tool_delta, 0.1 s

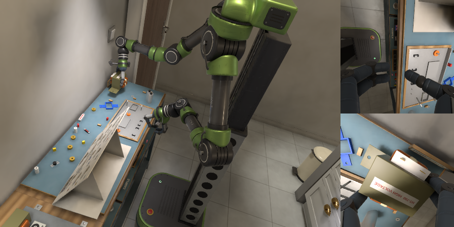R -142 903 1386, -6 100 2, -32 -4 95, 82, tips 0 -50 145, 12 49 147, -12 49 147. L 96 897 958, -24 97 6, -92 -25 30, 25, tips 0 22 129, 12 -21 130, -12 -21 130. Base. Camera 1021, 13 62 77, 98 -21 0

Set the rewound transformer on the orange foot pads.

R515474481492509475485t500544489i500462493m500462493 L500464477492500518501t500500499i500500500m500500500 B500500500
